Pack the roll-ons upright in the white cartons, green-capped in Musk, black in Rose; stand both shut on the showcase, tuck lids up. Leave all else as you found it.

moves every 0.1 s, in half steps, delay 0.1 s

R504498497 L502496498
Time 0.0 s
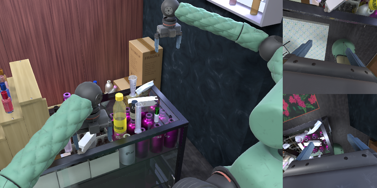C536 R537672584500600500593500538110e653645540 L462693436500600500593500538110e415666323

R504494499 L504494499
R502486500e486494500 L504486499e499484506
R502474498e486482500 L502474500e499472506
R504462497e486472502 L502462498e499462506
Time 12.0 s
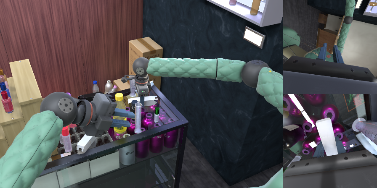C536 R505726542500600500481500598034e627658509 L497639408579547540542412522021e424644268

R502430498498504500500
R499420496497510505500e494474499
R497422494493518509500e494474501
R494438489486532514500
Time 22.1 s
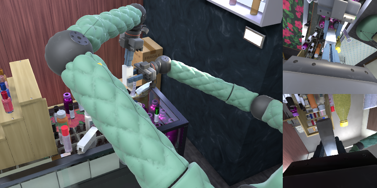C536 R487675519420500440560500420034e644699501 L489659521491599492560500420006e457586402

L499498496510500486500
L504488499
L504482501
L518478510
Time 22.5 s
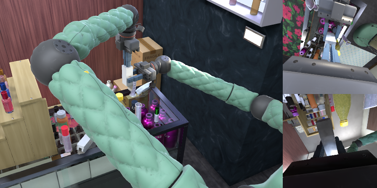C536 R487675519420500440560500420034e644699501 L489658520499600499560500420006e454588399

R502496498502500500500 L529480518500500500540
R502496498507500505500 L538492525500500500540e537510547
R502498498514500510500 L538508525500500500540
R502498498527500520500 L527522516500500500540
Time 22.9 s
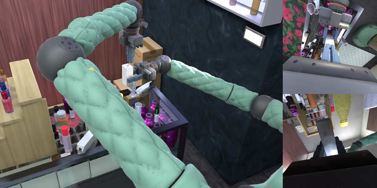C536 R487675519420500440560504420034e644700501 L495656525499600499560500420018e459587404

R500496498540500529500 L515530508500498500519
R500496498552500539500 L504528501
R499496496559500546500 L502518498502500500500
R499498496564500549500e471530482 L499506496
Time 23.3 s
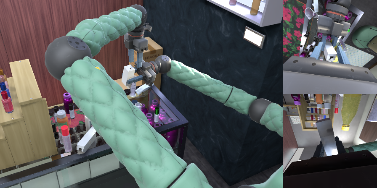C536 R487675519420500440555541427034e641706498 L497662527499600498561499420048e459590407

R502496498563500546500
R502496500556500540500
R502498498548500536500
R499496496534500525500
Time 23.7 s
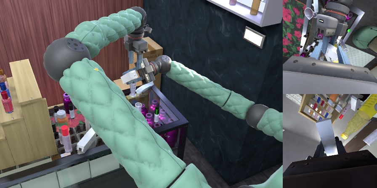C536 R487675519420500440535582454034e638710495 L497663527499600499560500420048e459590406

R500496498520500515500
R500496498511500508500
hold
R502496498
